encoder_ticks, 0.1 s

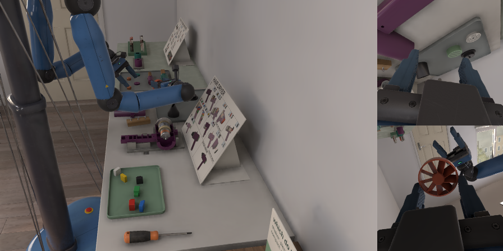R joints 13 2 90 82 -101 91, 446 -77 198, 4 99 -14, -100 4 1, 56. L joints 11 -16 122 27 -80 95, 434 182 129, 48 -37 -80, 87 32 37, 67. Torso joints 793. Base. Camera -350 -1339 802, 53 69 -49, 79 -61 1
2197,2069,3074,2984,897,3081,56,2174,1867,3430,2360,1134,3127,67,793,0,0,2048

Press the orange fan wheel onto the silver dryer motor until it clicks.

2197,2068,3075,2984,897,3081,46,2174,1865,3432,2360,1134,3127,67,793,-8,-16,1969
